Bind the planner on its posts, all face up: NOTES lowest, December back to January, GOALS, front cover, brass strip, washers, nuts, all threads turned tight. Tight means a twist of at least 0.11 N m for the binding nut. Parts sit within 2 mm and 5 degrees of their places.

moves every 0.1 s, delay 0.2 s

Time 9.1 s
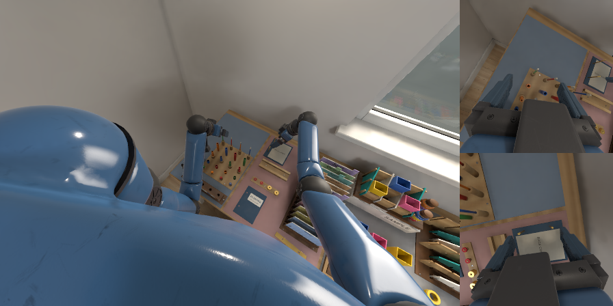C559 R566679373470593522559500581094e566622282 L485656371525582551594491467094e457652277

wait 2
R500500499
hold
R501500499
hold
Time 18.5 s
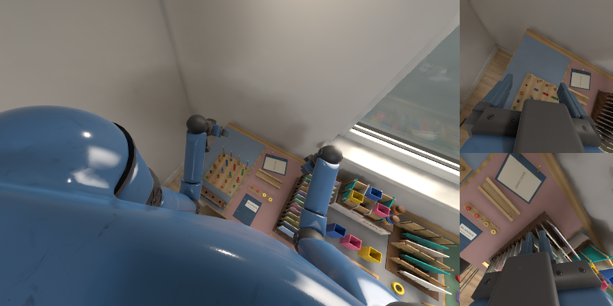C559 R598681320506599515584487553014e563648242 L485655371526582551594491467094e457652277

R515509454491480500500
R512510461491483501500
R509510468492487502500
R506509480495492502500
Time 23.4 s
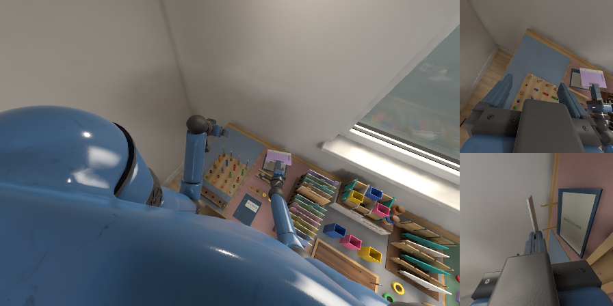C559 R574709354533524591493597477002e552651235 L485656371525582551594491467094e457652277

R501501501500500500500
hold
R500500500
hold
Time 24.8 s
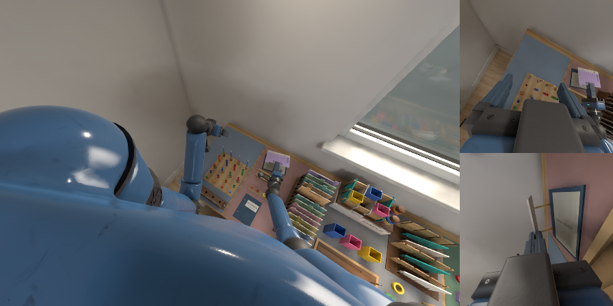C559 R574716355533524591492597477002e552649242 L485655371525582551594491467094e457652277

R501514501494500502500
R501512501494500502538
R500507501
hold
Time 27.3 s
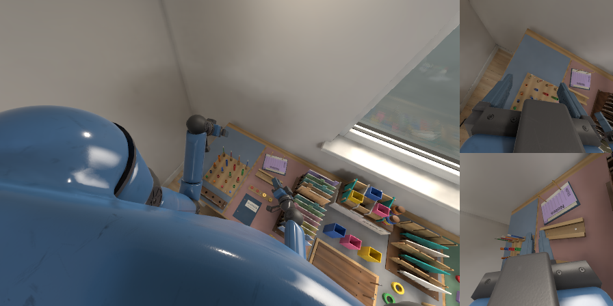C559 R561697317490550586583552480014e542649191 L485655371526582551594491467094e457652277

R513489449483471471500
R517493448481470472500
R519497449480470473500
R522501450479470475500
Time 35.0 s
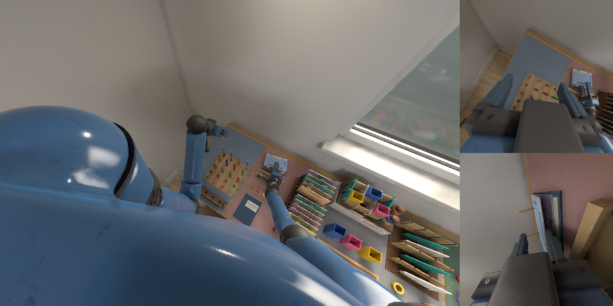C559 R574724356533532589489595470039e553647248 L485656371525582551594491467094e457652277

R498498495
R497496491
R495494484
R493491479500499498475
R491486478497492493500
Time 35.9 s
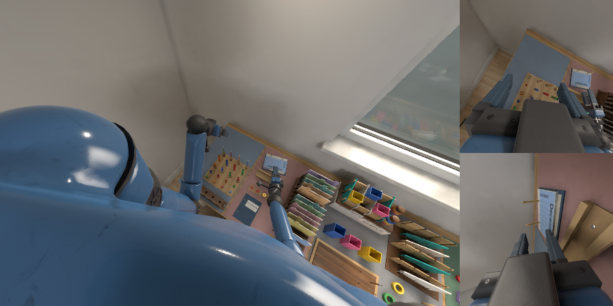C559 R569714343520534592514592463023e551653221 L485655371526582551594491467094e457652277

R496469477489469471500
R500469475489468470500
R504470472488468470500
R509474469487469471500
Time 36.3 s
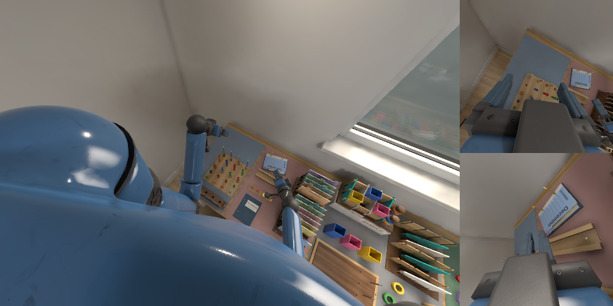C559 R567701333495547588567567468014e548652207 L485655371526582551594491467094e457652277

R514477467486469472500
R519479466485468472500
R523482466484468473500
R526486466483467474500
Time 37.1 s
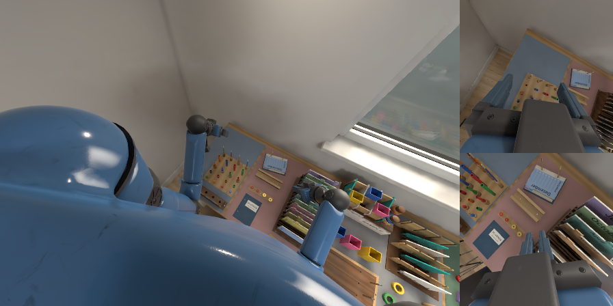C559 R585686302485591539590496543014e551653215 L485655371526582551594491467094e457652277

R532503479481473486500
R528505484483478489500
R522506488486483492500
R512507494492490496500
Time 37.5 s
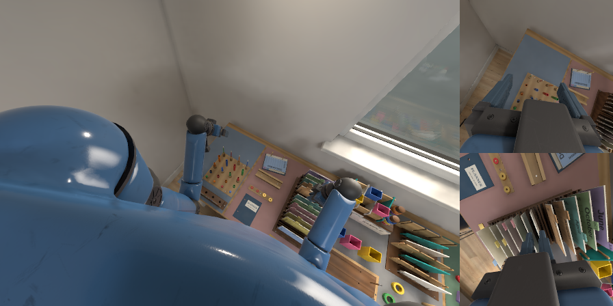C559 R599687292497600508564496576014e557652224 L485655371525582551594491467094e457652277

R503506499
R500503501
hold
hold
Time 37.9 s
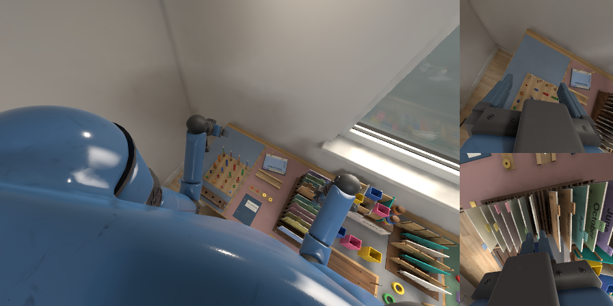C559 R602690290500600500557500582014e558652226 L485655371525582551594491467094e457652277

hold
R500500500
R500501500
R500506500
R500513500
R500518500
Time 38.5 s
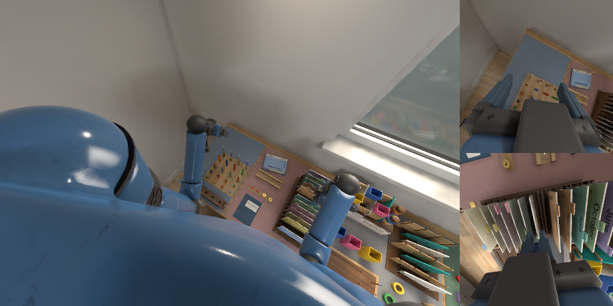C559 R602690290500600500557500582014e558652226 L485655371525582551594491467094e457652277

R500520500
R500516499
R500510499500500499486
R500504500
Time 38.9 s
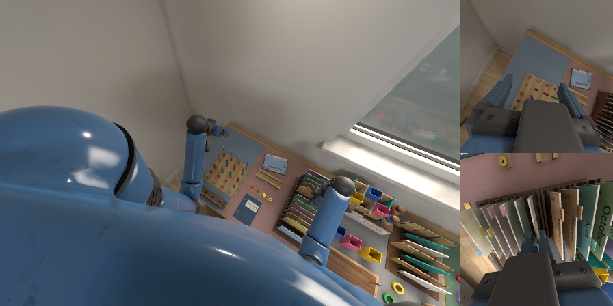C559 R602698290500600500557500582014e557652225 L485655371525582551594491467094e457652277

R499501500500500500500
hold
hold
hold
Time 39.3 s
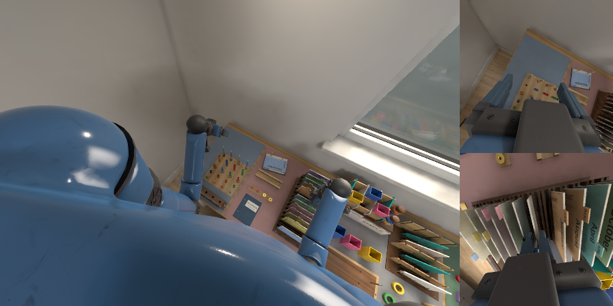C559 R602700290500600500557500582003e557652225 L485655371525582551594491467094e457652277

R500498500
R500494500
R500488500
R500481500
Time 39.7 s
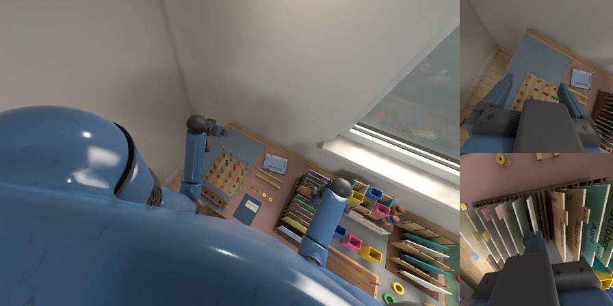C559 R602699290500600500557500582002e557652225 L485655371525582551594491467094e457652277

R498476501501500501500
R490476510506503505500
R481478519511508510500
R474479526513513516500
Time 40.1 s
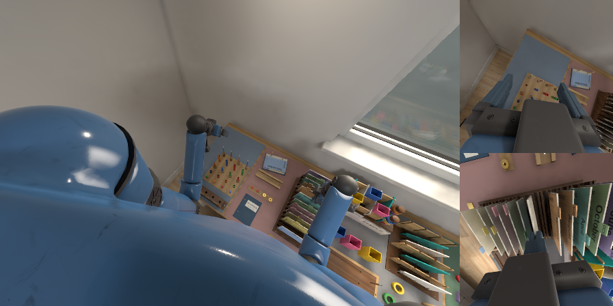C559 R600690292497600504559498581002e558652226 L485655371525582551594491467094e457652277

R470481530513517521500
R471487534514523523500
R474493536515529524500
R476499538514533525500
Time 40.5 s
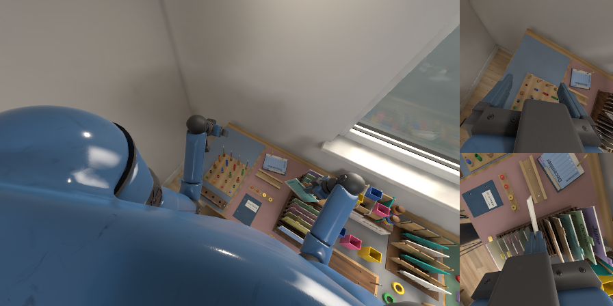C559 R588682305475593528578502562002e559652227 L485655371525582551594491467094e457652277

R479505540514536526500
R482512540513537525500
R485516539512537525500
R487519539512537525500
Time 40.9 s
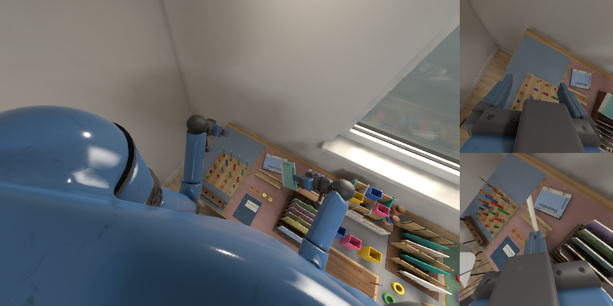C559 R579684323468572562595527518002e554653221 L485655371525582551594491467094e457652277

R489521537512537525500
R492523533512536526500
R494524530513535527500
R496524527513534527500
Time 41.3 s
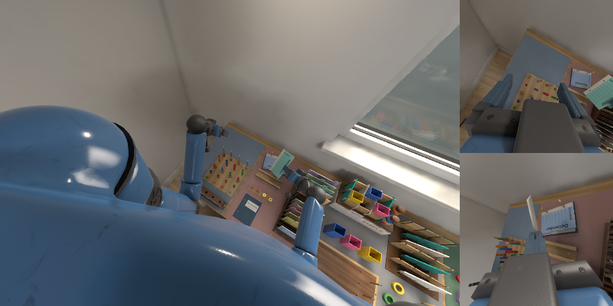C559 R575693340486549586576561478002e551653216 L485655371525582551594491467094e457652277

R498524523513533528500
R500522519513531529500
R500522516512529529500
R500520512511524525500
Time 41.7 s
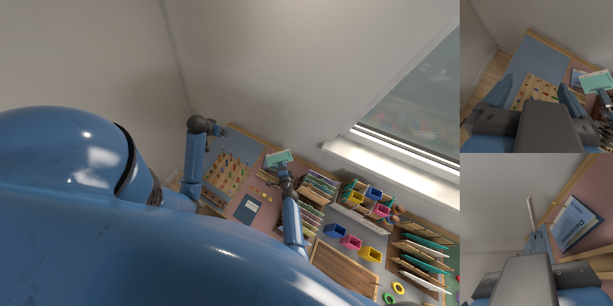C559 R574702350515530594528590467002e552653223 L485655371525582551594491467094e457652277

R500517509509519520500
R501512506505511512500
R502507504
hold
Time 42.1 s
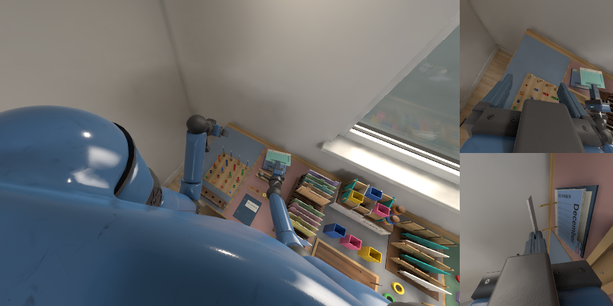C559 R574710355534524591492597477002e552651235 L485656371525582551594491467094e457652276

R501501500
hold
hold
R499501500
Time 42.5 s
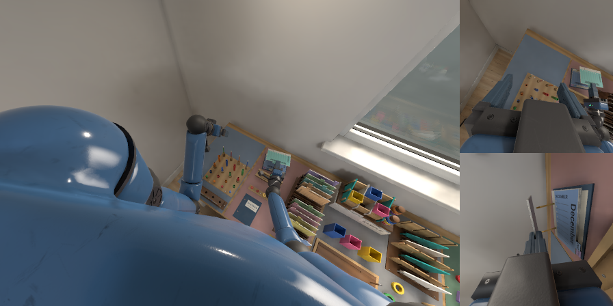C559 R574711355534524591492597477002e552651236 L485655371525582551594491467094e457652277

R499504500
R499507500
R500510500
R500512500
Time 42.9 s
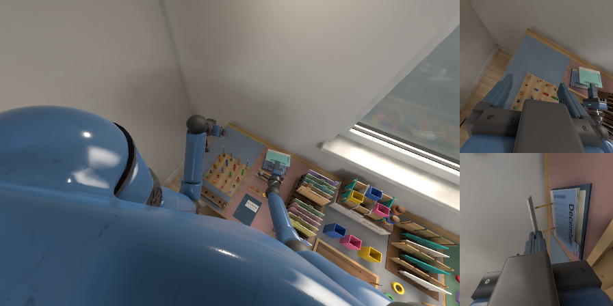C559 R574713355534524591492597477002e552650238 L485655371525582551594491467094e457652277

R500514500499500501500
R500514501498500501500
R500514501496500501500
R500512501495500501500
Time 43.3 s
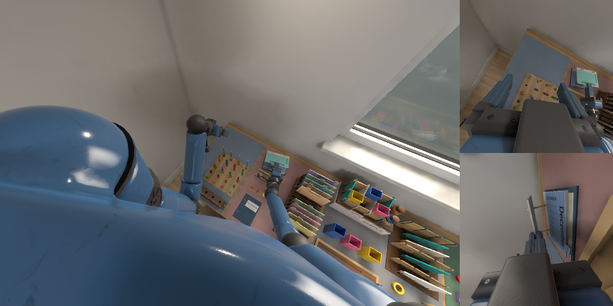C559 R574719355534526590491597476002e552648244 L485655371525582551594491467094e457652277

R500511500495500502535
R500507500
hold
hold
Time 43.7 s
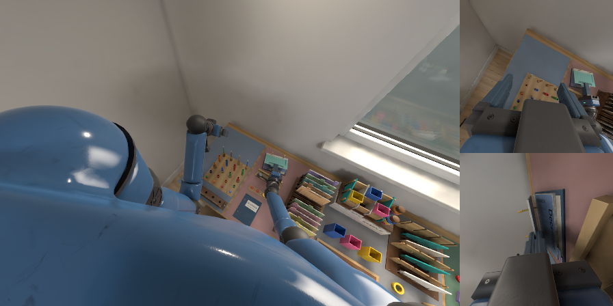C559 R574723356533532589489595470002e552647248 L485655371525582551594491467094e457652277

hold
R500499500
hold
hold
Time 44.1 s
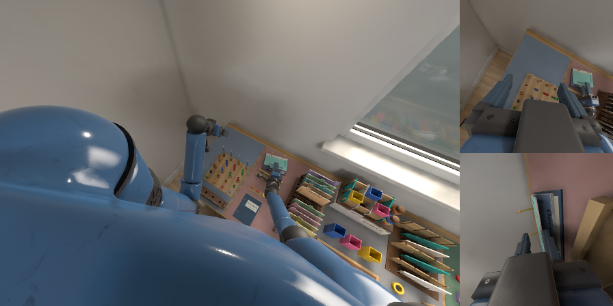C559 R574723356533532589489595470037e552647248 L485655371525582551594491467094e457652277

R500500499
R499499496
R497497491
R494494484
R493490479500499499477
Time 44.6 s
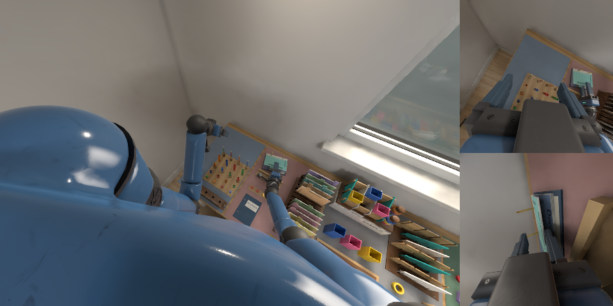C559 R574723354533532589489595470037e552648244 L485656371525582551594491467094e457652276

R493485481498492492500
R495478486495485484500
R498472490493479478500
R501468492493475473500
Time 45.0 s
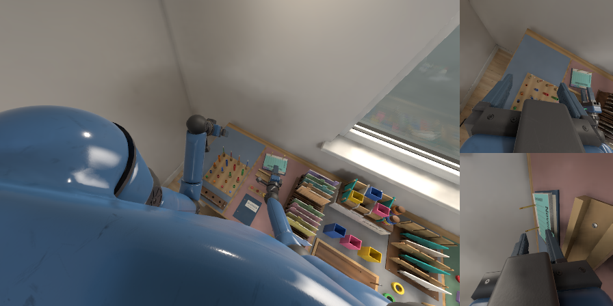C559 R571718347529532590499594467030e552652227 L485655371526582551594491467094e457652277

R504466492492472470500
R507465491490471468500
R511465491489471468500
R517466489488470469500
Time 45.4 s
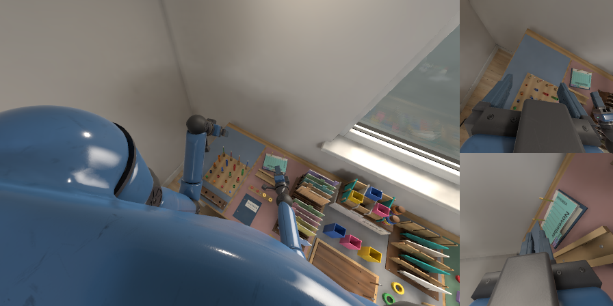C559 R572704343507537593550579465014e551653215 L485655371526582551594491467094e457652277

R522468488487470470500
R526471486486470470500
R531475484484470470500
R534477483483470471500
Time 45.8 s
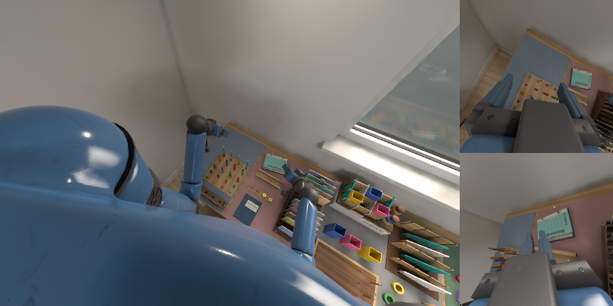C559 R580690337489556582591539485014e553653219 L485655371526582551594491467094e457652277

R536481482482469473500
R538486482480469475500
R539492482478469477500
R539497482477469479500
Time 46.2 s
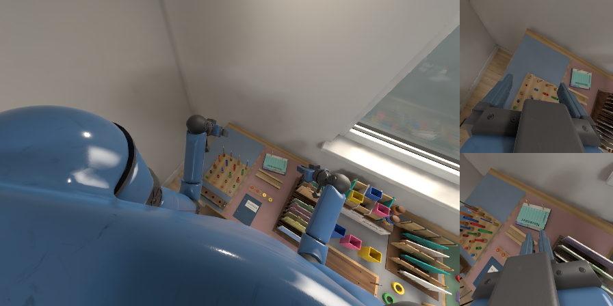C559 R595680329486581557597499526014e562651233 L485655371526582551594491467094e457652277

R537501483477471483500
R534504484478474486500
R528506487480478490500
R521507490484483493500
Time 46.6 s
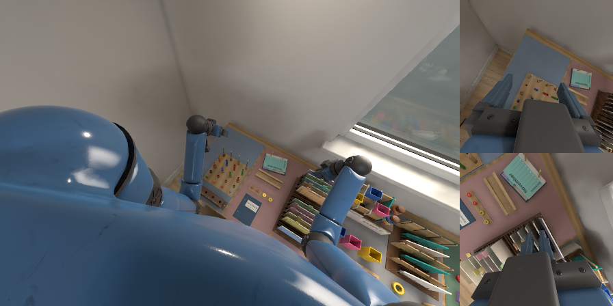C559 R614680319495599516570492571014e573645246 L485655371525582551594491467094e457652277

R512507495491490496500
R503506499
R500503501499500499500
hold
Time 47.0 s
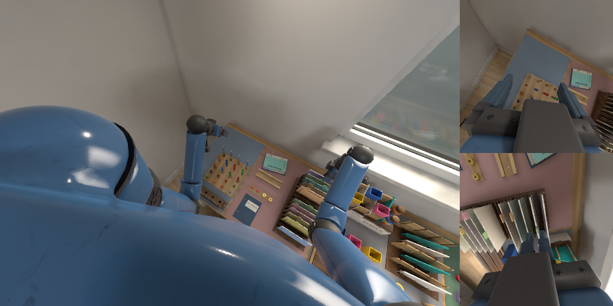C559 R620683316500600500557500582014e575642251 L485656371525582551594491467094e457652277

hold
hold
R500507500
R500514500
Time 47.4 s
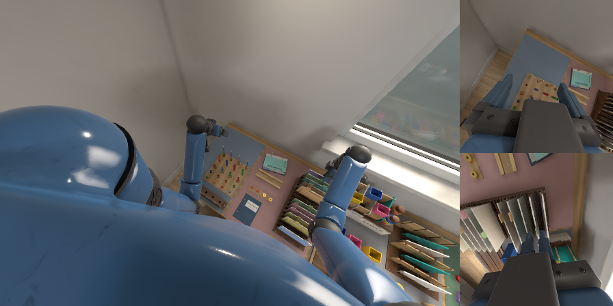C559 R620683316500600500557500582014e576642252 L485655371525582551594491467094e457652277

R499518499
R499519500
R500516500
R500510500501500500486
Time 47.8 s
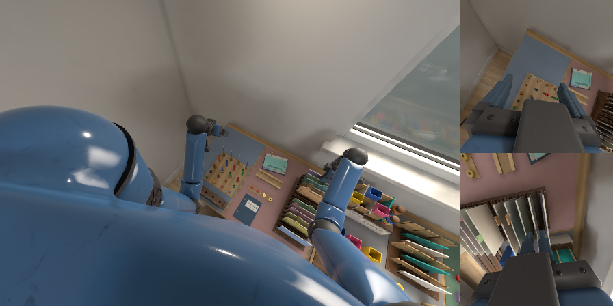C559 R620690316500600500557500582014e575643251 L485655371525582551594491467094e457652277

R500505499
hold
hold
hold
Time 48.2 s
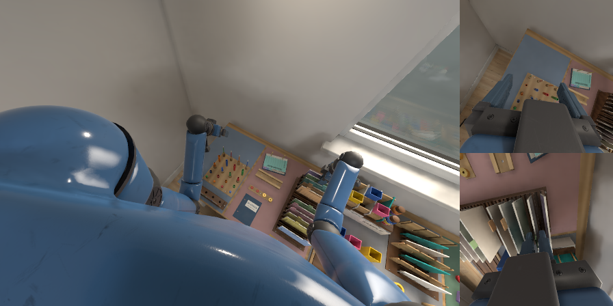C559 R620694316500600500557500582014e574643250 L485655371525582551594491467094e457652277

hold
R500498500
R500494500
R499488500
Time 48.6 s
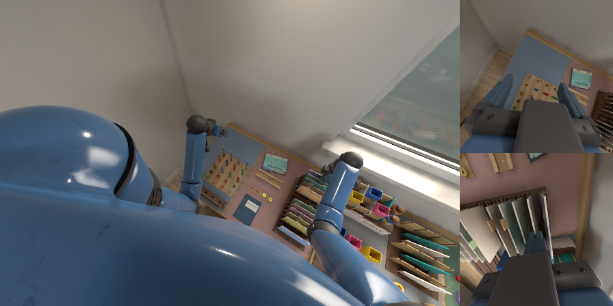C559 R620694316500600501557499582002e574643250 L485656371525582551594491467094e457652277

R499481500
R498476501500500502500
R487476509503501508500
R476477519507502515500
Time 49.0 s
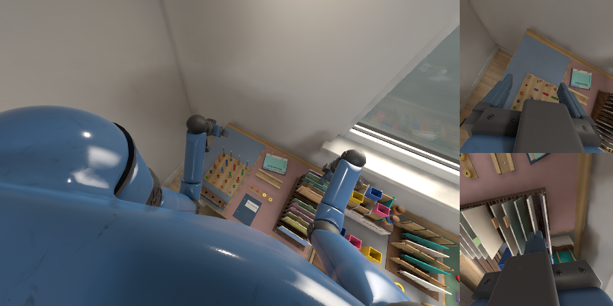C559 R619687316500600501557500582002e575642251 L485655371525582551594491467094e457652277

R468479527510506521500
R465482532512512525500
R467486535513521526500
R470491536513528526500
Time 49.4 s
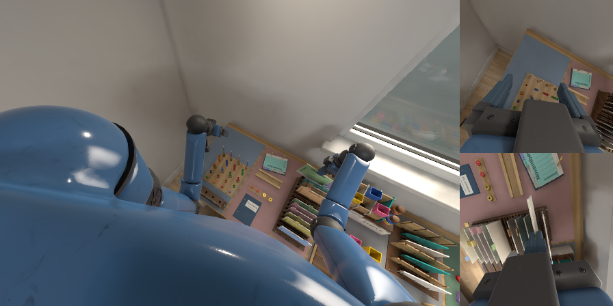C559 R609678325477596513562504578002e578640254 L485655371525582551594491467094e457652277

R473499534512533525500
R476506532511537525500
R477514528510539525500
R477520525509539524500
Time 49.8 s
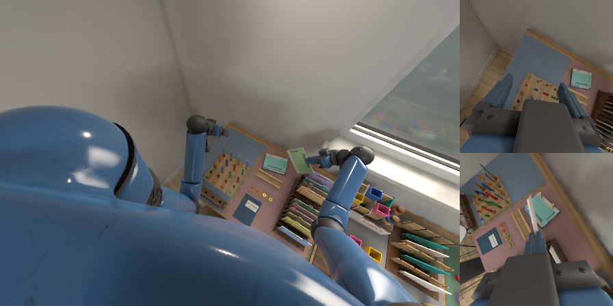C559 R596676341457578546586520547002e574643249 L485656371525582551594491467094e457652277

R477524521508539523500
R477527518508540524500
R478529514508539525500
R481530510509538525500
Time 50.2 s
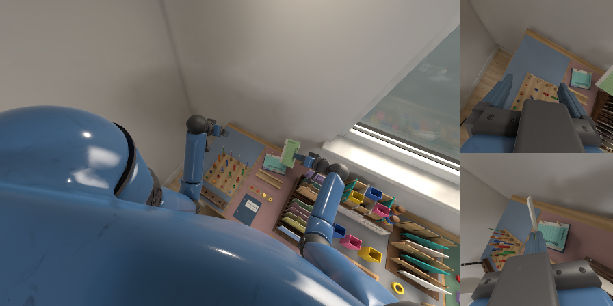C559 R586685352470556577587549499002e562650236 L485655371525582551594491467094e457652277

R483530506510538526500
R485528501511535526500
R489523498510528523500
R493518497508522520500
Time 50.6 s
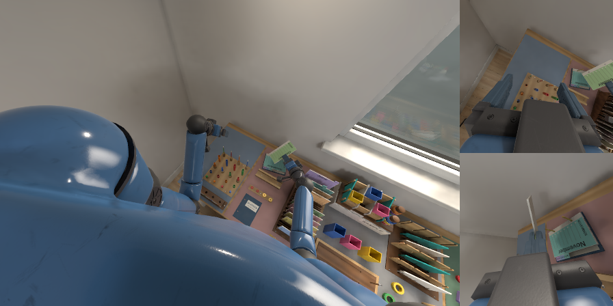C559 R578697357501537593551579468002e555652229 L485655371525582551594491467094e457652277

R495515497508519518500
R495516496509518518500
R494517496510519520500
R496514498508514516500
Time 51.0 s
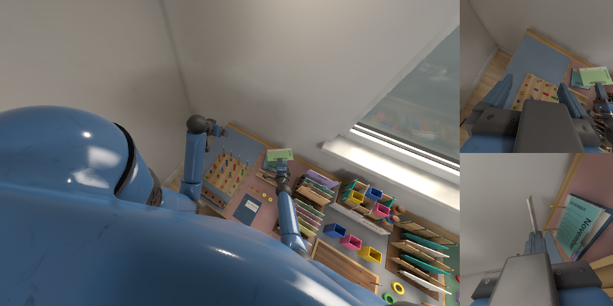C559 R575705355524527593514594469002e553652231 L485655371525582551594491467094e457652277

R500509501503506508500
R501505502
R501502501500500500500
hold
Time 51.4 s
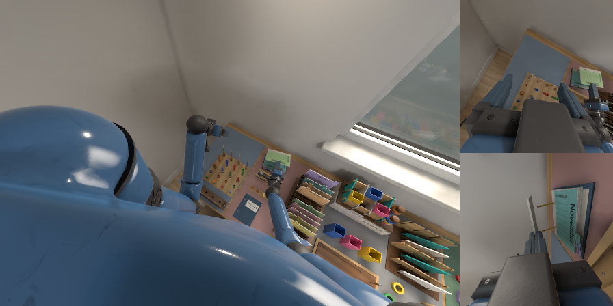C559 R574710355534524591491597477002e552651236 L485656371525582551594491467094e457652277

hold
hold
R499502500
R499505500
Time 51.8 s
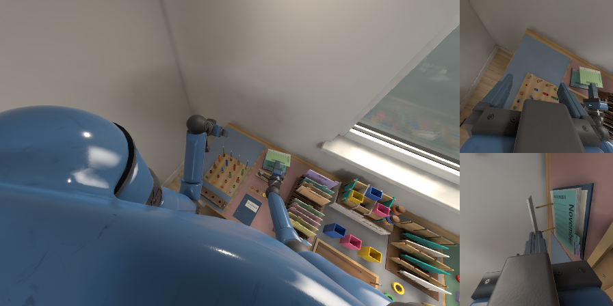C559 R574711355534524591492597477002e552651237 L485655371525582551594491467094e457652277

R500507500
R500507500
R500510500
R500513500499501500500
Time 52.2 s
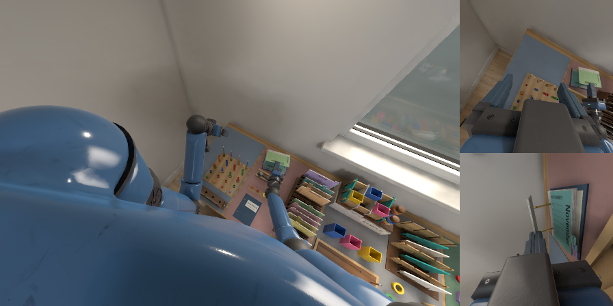C559 R574714355534524591492597477002e552650239 L485655371525582551594491467094e457652277

R501514501498501501500
R500514501497500501500
R500512500497500501500
R501511500497500501533
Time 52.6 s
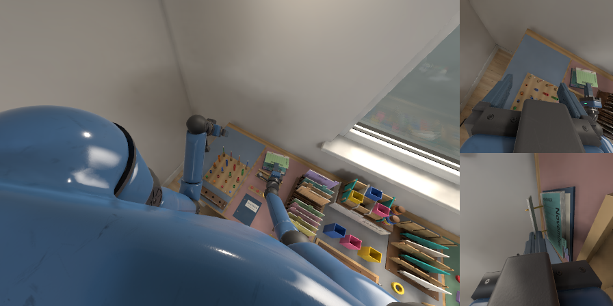C559 R574720355534527590491596475002e552648245 L485655371525582551594491467094e457652277

R501507500498500501500
R500502500
hold
hold
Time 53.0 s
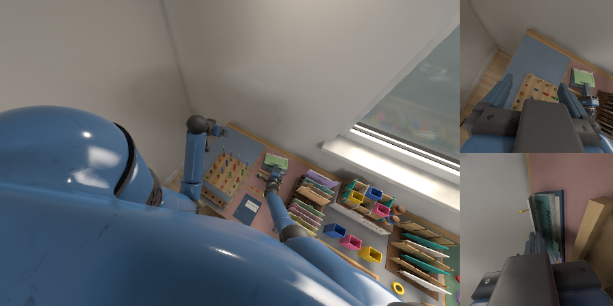C559 R574723355534530589490596472014e552647248 L485656371525582551594491467094e457652277

hold
hold
R499499496
R497497490
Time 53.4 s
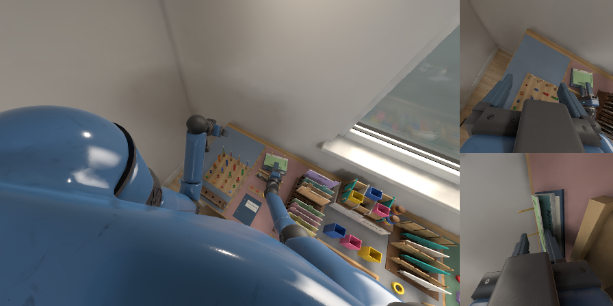C559 R574723356534530589490596472035e552647248 L485655371525582551594491467094e457652277

R494495483
R492491478499499499479
R489487476497492493500
R487481475495485485500
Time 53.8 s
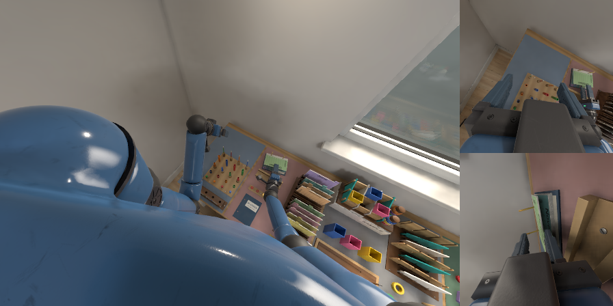C559 R571720348533531589492595470035e551651236 L485656371526582551594491467094e457652277

R487477473494479478500
R486474472492475474500
R488472469490472471500
R490470467490471469500
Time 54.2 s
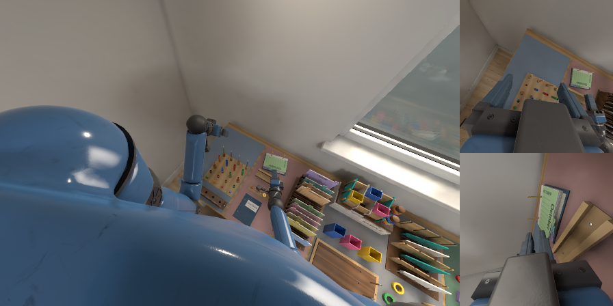C559 R566712337516533593528589464014e551653213 L485655371526582551594491467094e457652277

R493471464489470468500
R496472463488470468500
R502475461487470469500
R508479459486470470500
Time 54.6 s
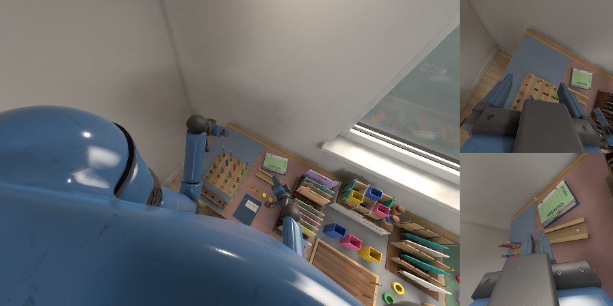C559 R562699322493548587578557475014e545651196 L485655371526582551594491467094e457652277

R513482458485470470500
R516484457483470471500
R520488457482469472500
R524492458481468474500
